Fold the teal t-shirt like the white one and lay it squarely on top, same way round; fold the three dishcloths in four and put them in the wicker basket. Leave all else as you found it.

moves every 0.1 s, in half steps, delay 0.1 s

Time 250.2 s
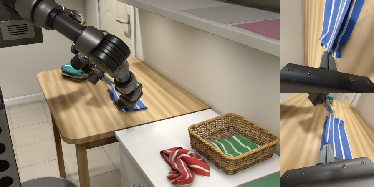C524 R476662591479555581579461547002e474573497 L459661650569568526435574482002e407587702

R496512499 L493518499
R499504499 L497510500501500499500
R499502499499500499500 L499502501
hold
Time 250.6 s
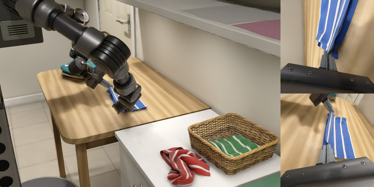C524 R474664591479557580577459549002e474574497 L458665649571564527438576483002e412584697

hold
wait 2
R500496500500500500524 L500494500500500500524
R500494500 L500490500
R500492500 L500488500
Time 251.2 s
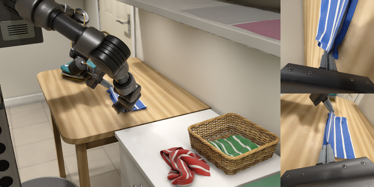C524 R474664591480557579577459549002e474574497 L458665649571565527438576483002e412584698

R500492497 L497486500
R502486489499502501500 L488482495497502500500
R506476476497504503500 L480476489490504502500
R509468470495508506500 L473468488483506503500
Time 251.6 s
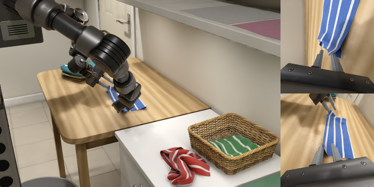C524 R475663590480558579577460549026e474573496 L457662649571565527437576483026e411584699

R507466471490512507500 L469464493479506505500
R502468486486518515500 L467464500476506508500
R499474499485522519500 L471466511474504511500
R496478510484524523500 L471468519472502512500e408520578
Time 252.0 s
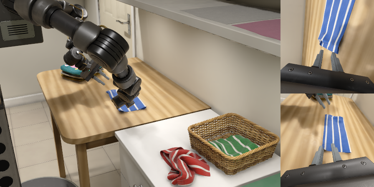C524 R476656585483561577583467545026e473567490 L451655648570570515434571475026e408580708

R495482514484526523500 L471468525472502512500e392530572
R495484520482526522500 L471470531472502512500e402520559
R494488519482526522500 L474470533472502512500e427492552
R495492520482524522500 L477472533474502514500e449470549
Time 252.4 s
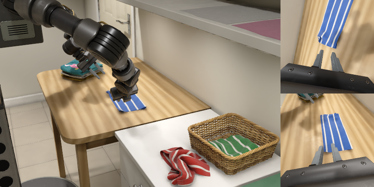C524 R475652587486567573594486531026e474564490 L445649652563577500428559464026e389584722

R497496521484526523500 L479472532475502512500
R495498526485528519500 L480470530478502509500
R494498527485532516500 L481468529483502503500
R493498531485532513500 L484466529487504502500
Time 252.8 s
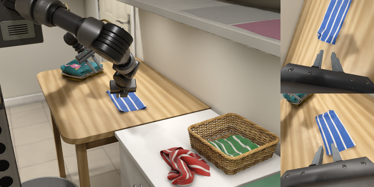C524 R474651592488573567599503514026e477564494 L441643659557581485423546456026e379577732

R494500533485532510500 L487468526489504500500
R498500523492520506500 L494478519
hold
R500500500500502500500
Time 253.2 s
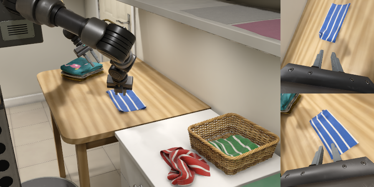C524 R473651597495578562599511494026e479565499 L438637664556580478422542454026e371571738

hold
hold
hold
R499500507497504503530 L497494506496502502500
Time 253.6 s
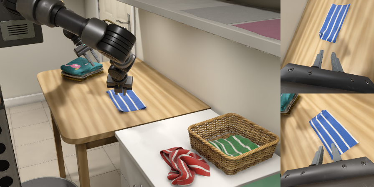C524 R473651597496578562599511493026e479565499 L438637664556580478422542454026e371571738

R499500516494512503500 L495486512493502502500
R497500527492520506500e515500536 L492476517492502500500
R496500534489526509500 L490470523489504500500
R494498541488530510500 L490466526489504500500
